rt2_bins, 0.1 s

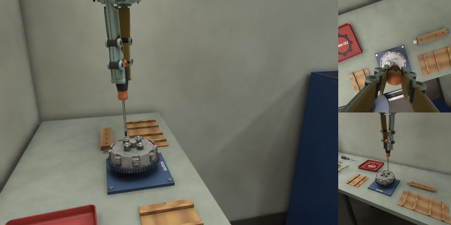R 822 -15 278, 0 0 -100, 24 -97 0, 31. Base. Camera 429 524 395, 42 -85 -32, -90 -44 0

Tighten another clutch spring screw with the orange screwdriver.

0 128 128 128 128 128 160 224 128 128 128
